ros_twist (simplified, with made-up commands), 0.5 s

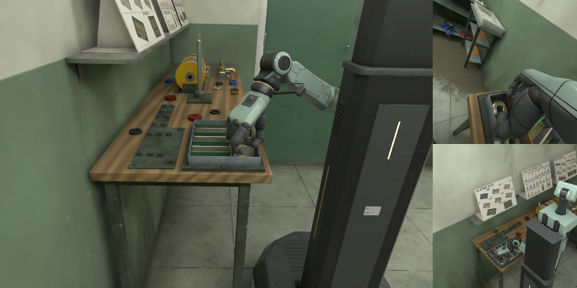R -138 381 37, -1 2 -100, -71 71 2, 27, tips 22 25 129, 22 88 130, 8 52 90, -14 48 79. Base. Camera -880 478 407, 90 -1 -43, 0 -100 2

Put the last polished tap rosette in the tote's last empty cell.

twist: {linear: {x: 0.000, y: 0.000, z: 0.023}, angular: {x: 0.00, y: 0.00, z: 0.00}}
gripper: {position: 0.027}
thumb: {thumb_x: 0.000, thumb_y: 0.000, thumb_z: 0.000}
index: {index_x: 0.000, index_y: 0.000, index_z: 0.000}
middle: {middle_x: 0.000, middle_y: 0.000, middle_z: 0.000}
ring: {ring_x: 0.000, ring_y: 0.000, ring_z: 0.000}
cmd_vel: {linear: {x: 0.000, y: 0.000}, angular: {z: 0.000}}
